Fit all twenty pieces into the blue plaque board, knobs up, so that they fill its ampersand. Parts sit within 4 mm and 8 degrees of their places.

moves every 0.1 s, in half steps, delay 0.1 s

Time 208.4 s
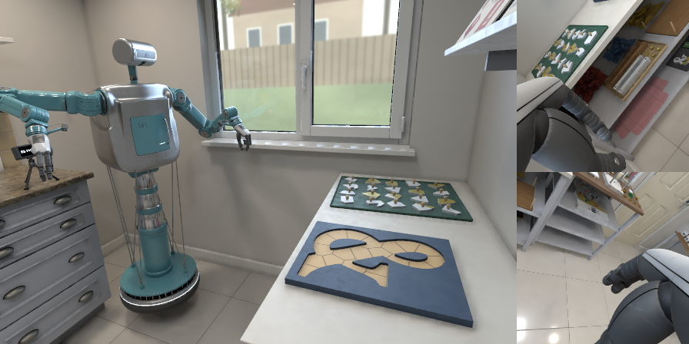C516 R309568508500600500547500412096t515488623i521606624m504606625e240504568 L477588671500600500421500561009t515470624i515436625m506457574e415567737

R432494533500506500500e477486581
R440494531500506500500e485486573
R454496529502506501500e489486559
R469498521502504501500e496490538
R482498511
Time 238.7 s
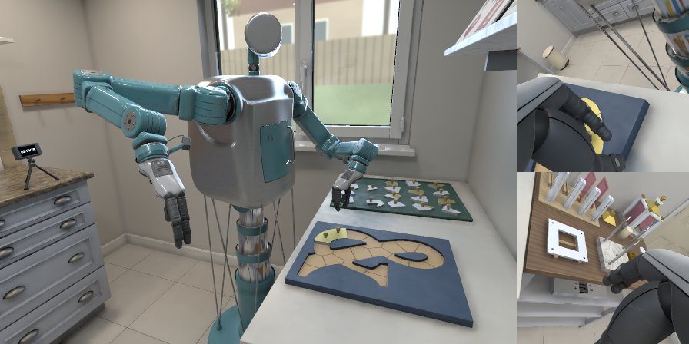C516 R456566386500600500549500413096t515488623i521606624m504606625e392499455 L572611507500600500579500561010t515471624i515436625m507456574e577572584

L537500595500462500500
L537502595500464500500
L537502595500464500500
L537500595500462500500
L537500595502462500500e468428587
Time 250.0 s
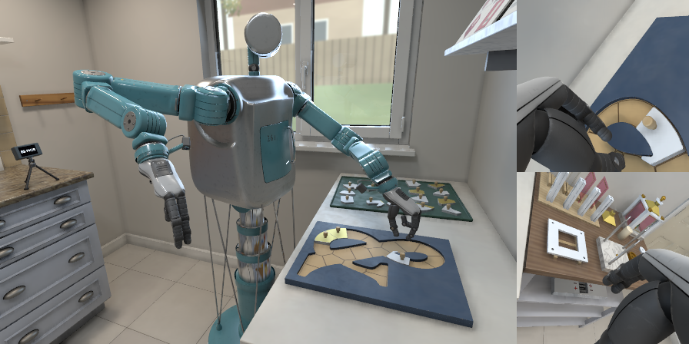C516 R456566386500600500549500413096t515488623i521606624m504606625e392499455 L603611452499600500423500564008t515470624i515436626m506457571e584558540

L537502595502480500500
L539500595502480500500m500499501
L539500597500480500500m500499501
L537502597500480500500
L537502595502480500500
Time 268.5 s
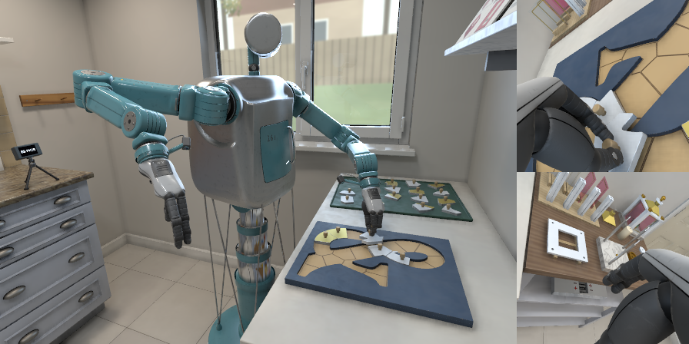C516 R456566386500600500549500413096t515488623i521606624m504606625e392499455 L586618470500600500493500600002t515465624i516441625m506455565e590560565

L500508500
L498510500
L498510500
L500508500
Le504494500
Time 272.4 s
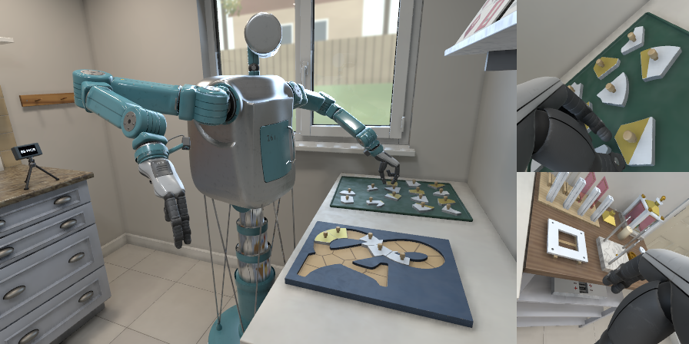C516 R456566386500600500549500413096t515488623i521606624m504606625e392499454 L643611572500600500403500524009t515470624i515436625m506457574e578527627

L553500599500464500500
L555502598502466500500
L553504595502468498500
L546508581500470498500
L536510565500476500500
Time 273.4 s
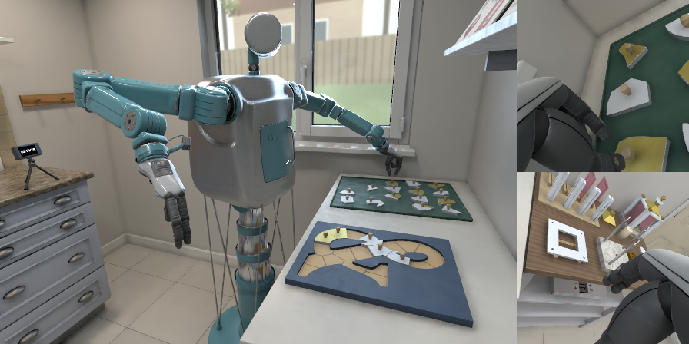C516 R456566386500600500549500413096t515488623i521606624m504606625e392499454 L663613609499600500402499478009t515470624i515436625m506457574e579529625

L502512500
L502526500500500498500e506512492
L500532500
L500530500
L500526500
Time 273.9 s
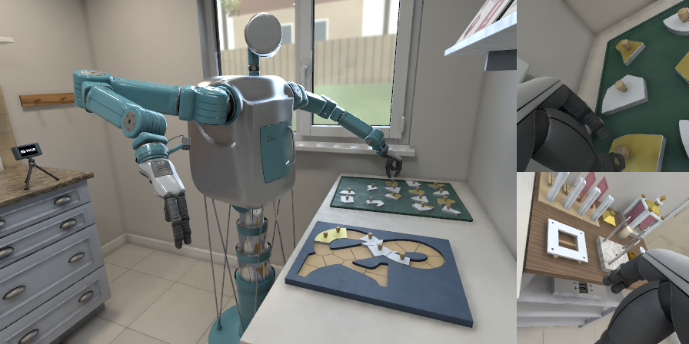C516 R456566386500600500549500413096t515488623i521606624m504606625e392499455 L663618609500600500402500478009t515470624i515436625m506457574e580532624

L500520500t500497500i500503500
L500510500t500495500i500505500
L500506500t500495500i500505500
Lt500495500i501505500
Lt500498499i500502499
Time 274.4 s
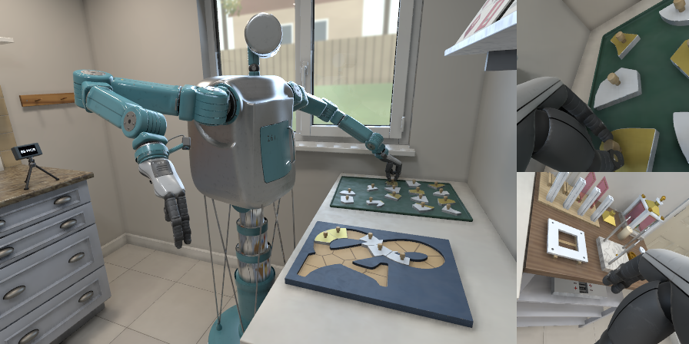C516 R456566386500600500549500413096t515488623i521606624m504606625e392499455 L663622609500600500402500478003t515466625i515440626m506457574e581535622

Lt501494498i501506498m500500498
Lt501493498i501507498m500500497
Lt501493498i501507498m500500497
L500498500m500500497
L500490500m500500497
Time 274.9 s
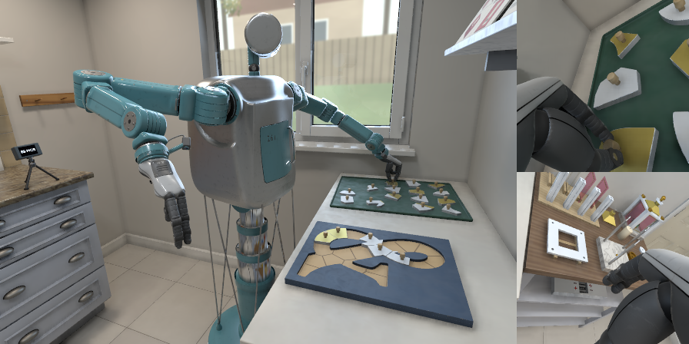C516 R456566386500600500549500413096t515488623i521606624m504606625e392499455 L663622609500600500402500478002t515465624i516441626m506457572e581535622

L500480500m500500497
L498466498
L496456494500504500500m500500497
L487456482500510500500
L475462469500516502500
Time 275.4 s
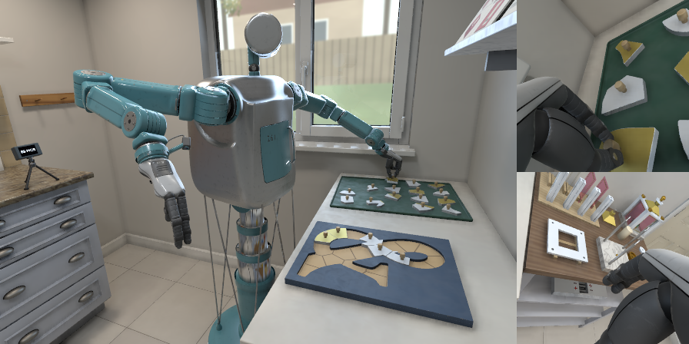C516 R456566386500600500549500413096t515488623i521606624m504606625e392499455 L663615608501600500402501480002t515465624i516441625m506456568e580530625

L463476453500526502500m500499498
L452488441500534500500
L446496434500536500500
L446498430500538500500
L446500430498538502500
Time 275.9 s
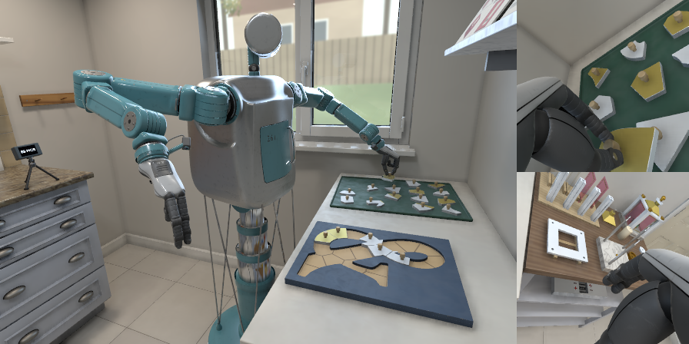C516 R456566386500600500549500413096t515488623i521606624m504606625e392499455 L653609595501600500400501504003t515465624i516441625m507455565e577521629

L444500430498538502500
L444500430500538500500
L444500430500538500500
L444502430500540502500
L446502432498540502500
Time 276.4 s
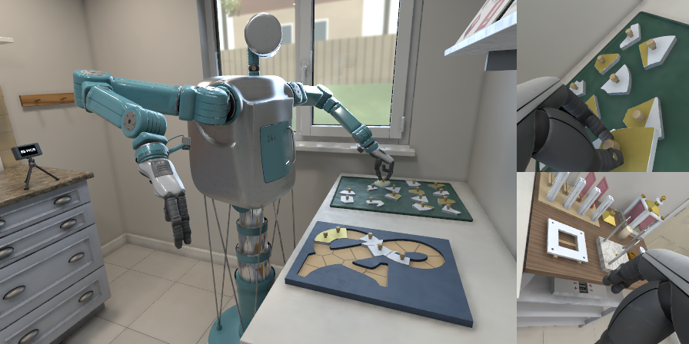C516 R456566386500600500549500413096t515488623i521606624m504606625e392499455 L638609576501600500408500539003t515465624i516441625m507455565e576519630

L446500432498538500500
L444500430500538500500
L444500430500538500500
L446498430498538500500
L446500430500538502500
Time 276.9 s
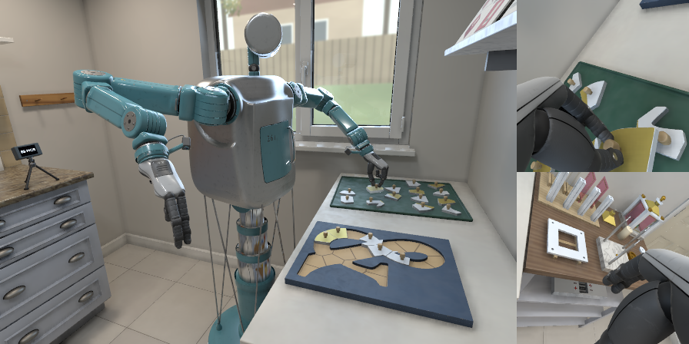C516 R456566386500600500549500413096t515488623i521606624m504606625e392499455 L623610557501600500428500569003t515465624i516441625m507455565e577523629

L446500430500538502500
L444500430500538500500
L444500430500538500500e517532473
L446500430500538500500
L446500430498538500500
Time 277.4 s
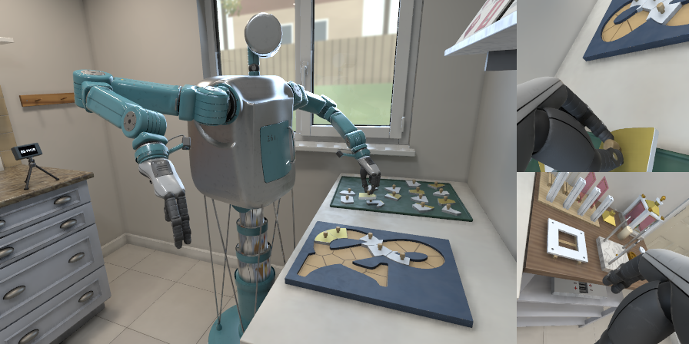C516 R456566386500600500549500413096t515488623i521606624m504606625e392499455 L608610538500600500457500590003t515465624i516441625m507455565e580532623

L444500430498538502500
L444500430500538502500
L446500432500538500500
L446500432500538500500
L446500430500538500500
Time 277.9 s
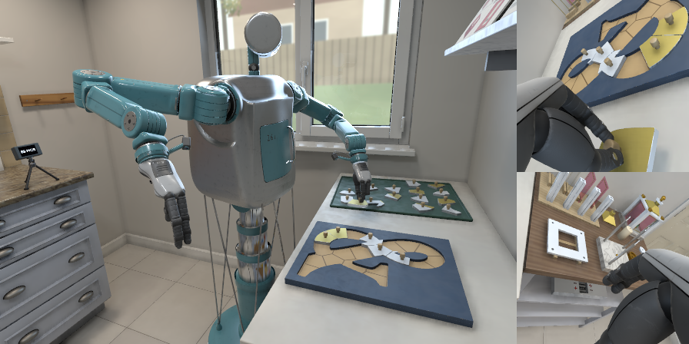C516 R456566386500600500549500413096t515488623i521606624m504606625e392499454 L593610519500600500492500600003t515465624i516441625m507455565e586543612

L444500430500538500500
L446498430500538500500
L446500430500538500500
L446500430500538500500
L444500430500538502500
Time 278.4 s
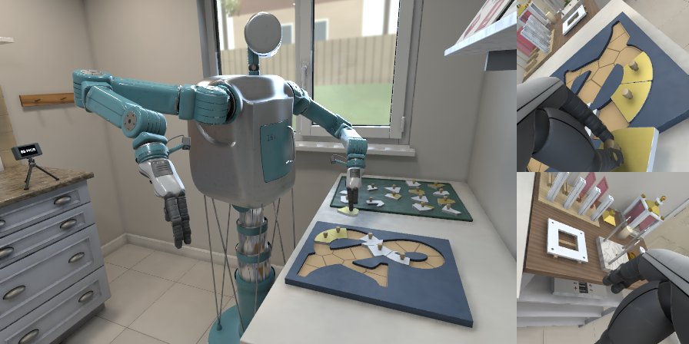C516 R456566386500600500549500413096t515488623i521606624m504606625e392499454 L578610500500600500527500596003t515465624i516441625m507455565e591553593

L444498432500538502500
L446498430498538500500e507510408
L446500430498538500500
L444500432500538500500
L444498430500538500500
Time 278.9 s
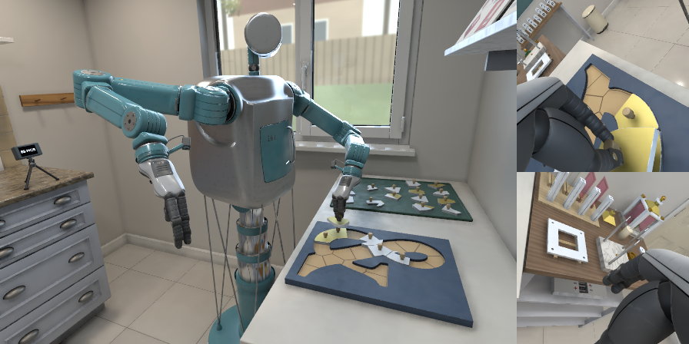C516 R456566386500600500549500413096t515488623i521606624m504606625e392499455 L563610481500600500560500580003t515465624i516441625m507455565e592557568

L446500430500538500500
L448506433500536500500
L452512441500532500500
L465518455498524500500
L477522469498516500500
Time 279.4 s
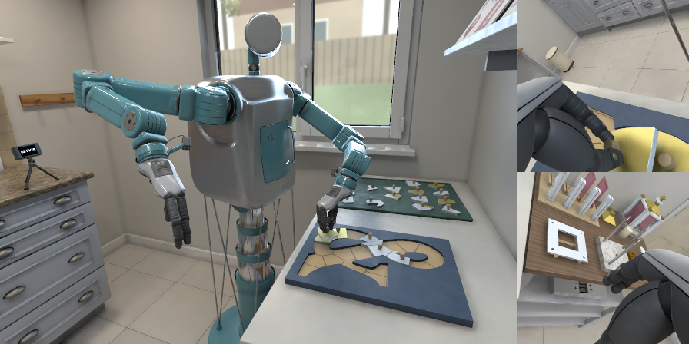C516 R456566386500600500549500413096t515488623i521606624m504606625e392499455 L549611463500600500583500555003t515465624i516441625m507455565e586558542

L488522484500508500500
L496516494
L500508500
hold
hold
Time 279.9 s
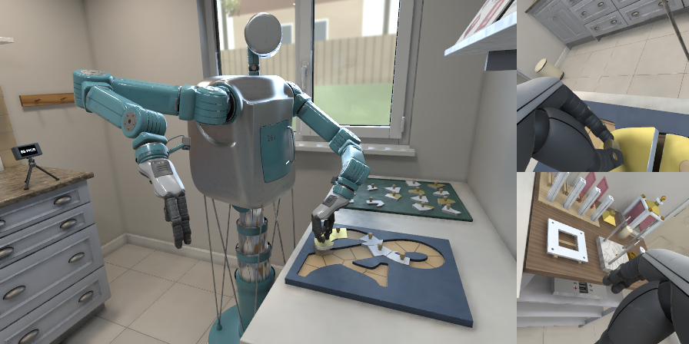C516 R456566386500600500549500413096t515488623i521606624m504606625e392499455 L545615458500600500587500549003t515465624i516441625m507455565e581559536

hold
L498506500500502500500
L496510500500506500500
L496512500
L500510500
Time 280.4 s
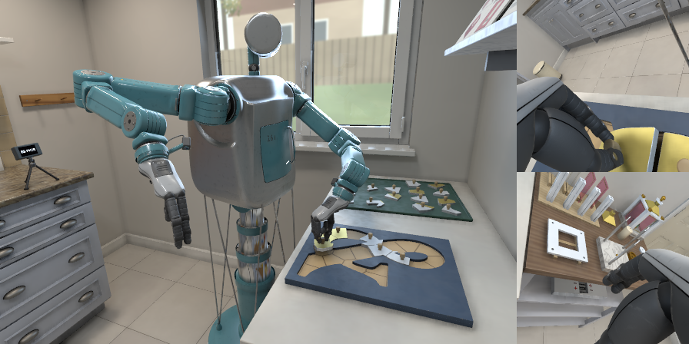C516 R456566386500600500549500413096t515488623i521606624m504606625e392499455 L545617458500600500588500547003t515465624i516441625m507455565e581559536

L500508500
L500508500
L500510500500502498500
L500510502
L498508502500502500500
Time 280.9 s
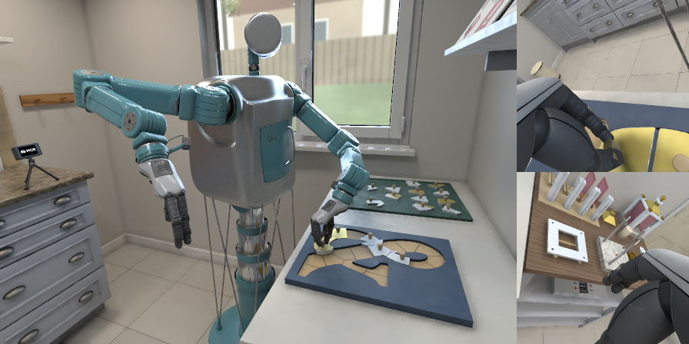C516 R456566386500600500549500413096t515488623i521606624m504606625e392499455 L545620458500600500589500546003t515465624i516441625m507455565e580560535

L500506502
L500504500500502500500
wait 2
Lt500495499i501505499
Lt500498500i500502500
Lt500501500i500499500
Lt500501500
L500500500t500502500i500498500
Lt500502500i499498500
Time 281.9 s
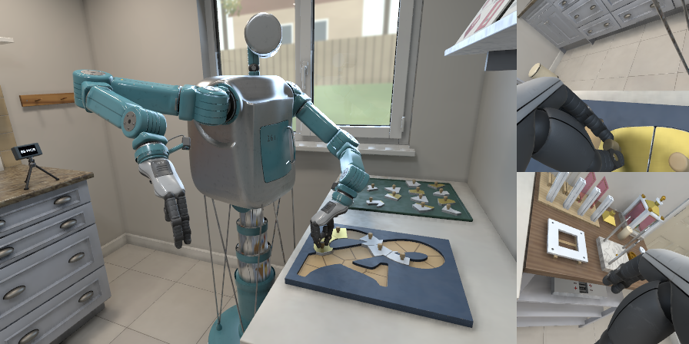C516 R456566386500600500549500413096t515488623i521606624m504606625e392499455 L545621459500600500589500545005t515467625i516440626m507455565e579560535

L500494500t500503500i499497500
L500486500m500500502
L500468500t500501500
L500448500m500502505
L500428500e526470501
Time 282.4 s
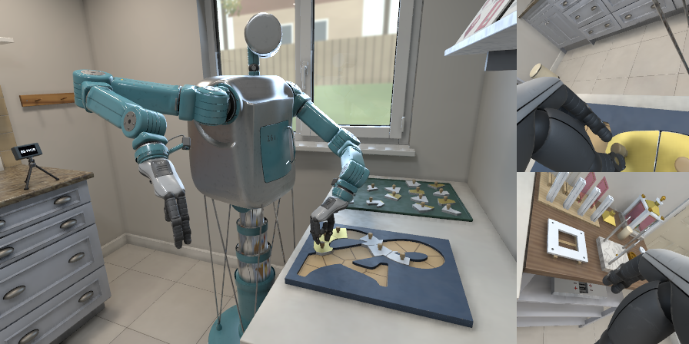C516 R456566386500600500549500413096t515488623i521606624m504606625e392499455 L545616459500600500589500545009t515470625i515437626m507455567e580559536

L500416500m500500502e528462499
L500410500m500500502e526460497
L500408500m500500502e522462495
L500410500e520462493
L500412500m500500502e518460491
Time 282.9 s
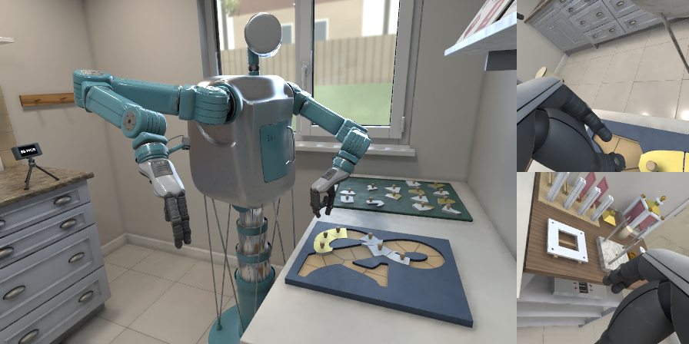C516 R456566386500600500549500413096t515488623i521606624m504606625e392499455 L545592459500600500589500545009t515470625i515437626m507457571e587550535

L500424500m500500502e514464492
L500438500e510470494
L500460500m499499502
L500480500
L500494500
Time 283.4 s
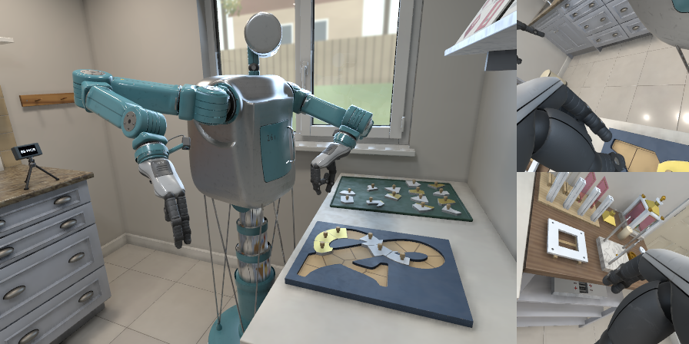C516 R456566386500600500549500413096t515488623i521606624m504606625e392499454 L545576459500600500589500545009t515470625i515437626m506457574e590541533

hold
hold
hold
R500504500e504492498 L500504500
R500514500e512474494 L500514500e496528500
R500528500e522470491 L500528500e496550498
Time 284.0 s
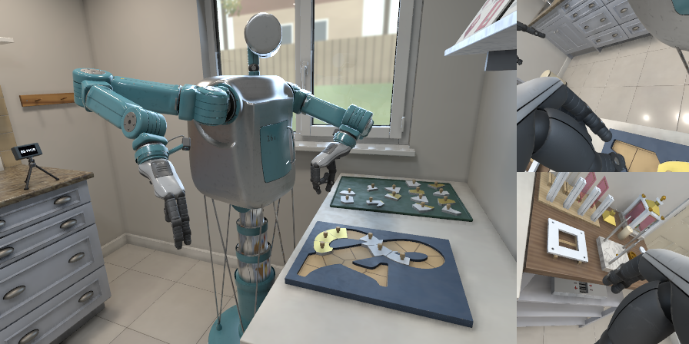C516 R456567386500600500549500413096t515488623i521606624m504606625e393498454 L545576459500600500589500545009t515470625i515437626m506456575e590541532

R502540500e526480489 L500542498500500502500e496562496
R502550500e526494487 L502552498e496566498
R502550500500500500500e524506487 L500550500e498562498
R500544500e522512493 L500544500e502554496
R500540500e520514497 L500540500e504552496
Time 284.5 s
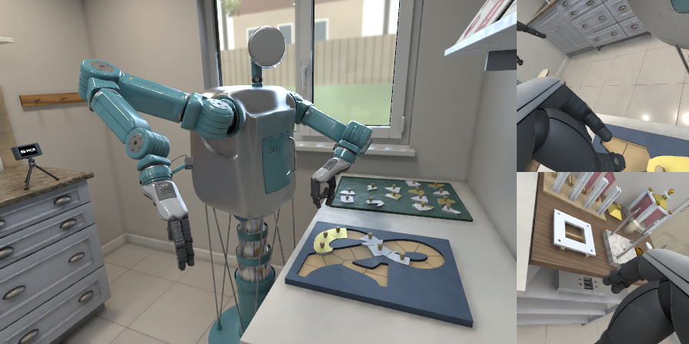C516 R456579386500600500549501413096t515488623i521606624m504606625e399495451 L545588459499600500589501545009t515470625i515437626m506456575e589557532

R500538498e508538506 L500540500e504550496
R500540498e492572514 L500540500e504550496
R502544498502500502500e490580510 L500540500e504552496
R504546500502500504500e500562500 L500540500e504552496
R506544498502500504500e510542496 L500538500e506548496
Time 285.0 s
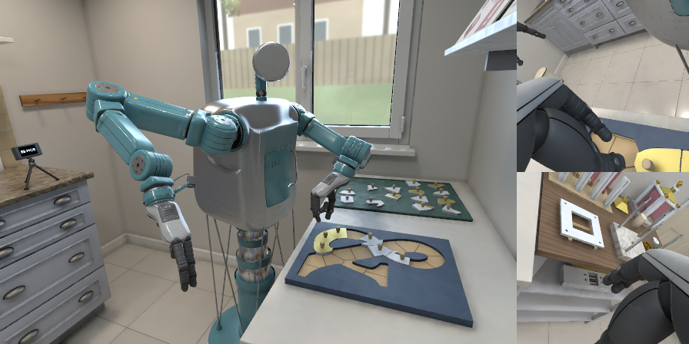C516 R456590385499600501549502413096t515488623i521606624m504606625e400508453 L545599459500600500589500545009t515470625i515437626m506456575e590571531

R504544498502500504500e514534494 L500538500e506548494
R504540496e516532496 L500534500e506548492
R504530498502500502500e516524500 L500524500e508544492
R502514500 L500510500e504526494
hold
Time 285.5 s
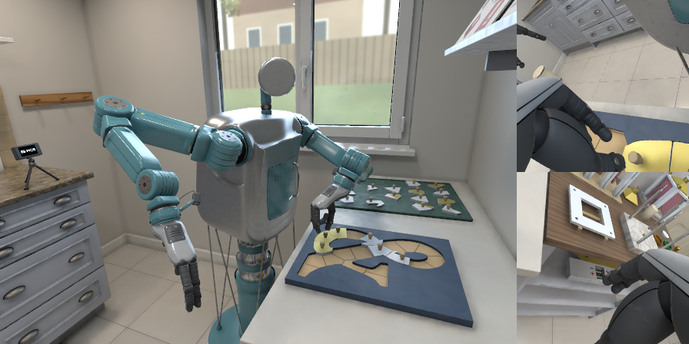C516 R457600385496600503549504413096t515488623i521606624m504606625e403517452 L545608459499600500589500545009t515470625i515437626m506456575e592584529

hold
L498504500500500500500
L500504500
hold
L502502504
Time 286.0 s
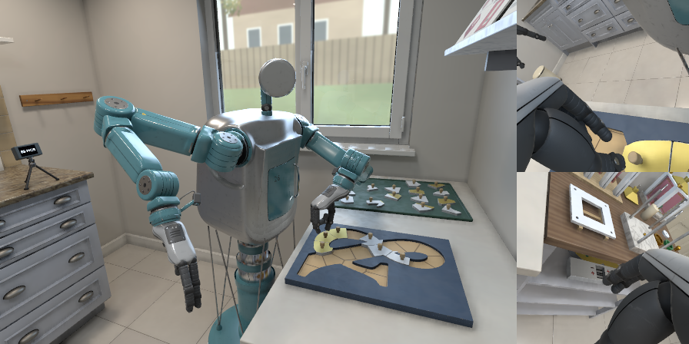C516 R457600385496600503549504413096t515488623i521606624m504606625e404517452 L545608459500600500589500545009t515470625i515437626m506456575e592585529

L504504510500498498500
L513508530500496498500
L523512551500494500500
R500500500 L536512573500492500500
L543512589500488500500
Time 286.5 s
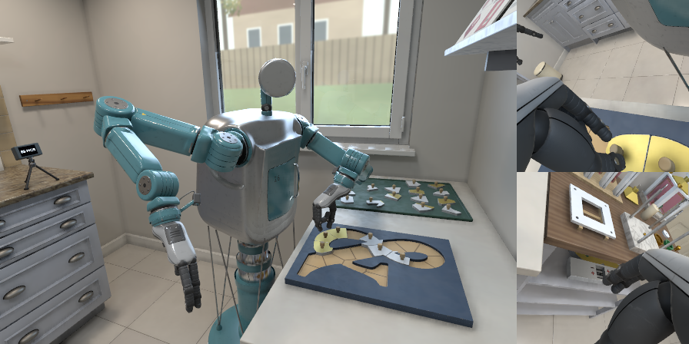C516 R457600385496600503549504413096t515488623i521606624m504606625e404518452 L549610467500600500588500548009t515470625i515437626m506456575e594587535

L545508595502488500500
L545504599502488502500
L545502599502488502500
L545502599502488500500
L545500597500488500500
